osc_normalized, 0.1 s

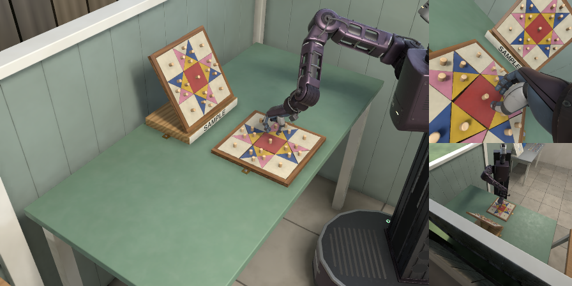R 510 -9 64, 0 0 -100, 89 -45 0, 22, tips 13 22 104, 20 57 105, 6 57 105, -8 33 54, -18 33 49. Base. Camera 613 1253 1011, 7 -78 -63, -100 -9 1

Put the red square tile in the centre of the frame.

[-0.059, -0.102, 0.035, 0.001, 0.000, 0.072, 0.43, 0.000, 0.000, 0.000, 0.000, 0.000, 0.000, 0.000, 0.000, 0.000, 0.000, 0.000, 0.000, -0.003, 0.000, 0.006, 0.000, 0.000, 0.000]
